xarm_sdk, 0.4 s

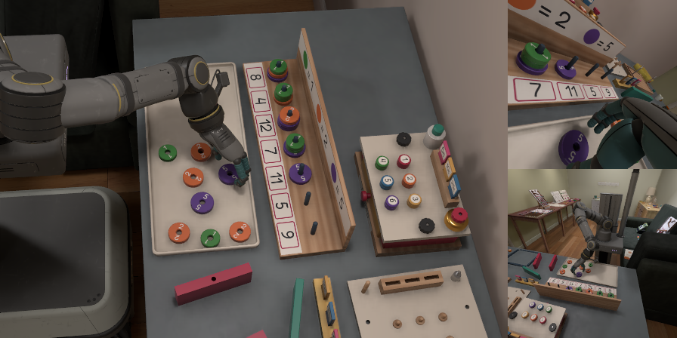R 483 -112 38, 0 0 -100, 59 -81 0, 51, tips 13 7 104, 18 71 105, 4 72 105. Base. Camera 385 -813 1226, 10 50 -86, 99 -10 6
arm.set_servo_cartesian([483.0, -112.1, 38.1, 180.0, -0.1, 36.2])
arm.set_gripper_position(540)
arm.move_thumb(12.9, 7.3, 104.5)
arm.move_index(17.8, 70.5, 105.2)
arm.move_middle(3.6, 71.6, 105.0)
base.move(0.0, 0.0, 0.0)

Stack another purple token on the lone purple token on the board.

arm.set_servo_cartesian([483.8, -113.0, 18.6, 180.0, -0.1, 36.2])
arm.set_gripper_position(356)
arm.move_thumb(12.9, 17.5, 104.5)
arm.move_index(17.8, 60.3, 105.2)
arm.move_middle(3.6, 61.3, 105.0)
base.move(0.0, -0.1, 0.0)
